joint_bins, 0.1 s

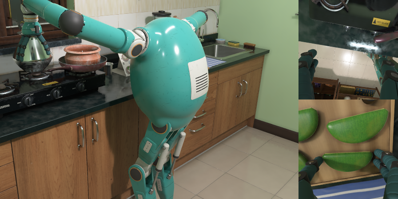R joints 50 99 -87 55 132 -59 -27, 273 -754 23, 0 0 -100, 96 -28 0, 109, tips 0 -63 146, 12 62 147, -12 62 147. L joints 32 111 -9 96 -68 99 -79, 353 509 298, 0 0 -100, 0 -100 0, 126, tips 0 75 145, 12 -74 147, -12 -74 147. Torso joints 475. Base. Camera -912 1399 661, 54 -76 -36, -81 -59 3

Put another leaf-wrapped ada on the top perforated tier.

128 127 128 125 128 126 127 197 128 131 128 128 128 128 128 128 128 128 128 128 128 128 128 128 255 128 128 128 128 128 128 128 128 128 128 128 128 128
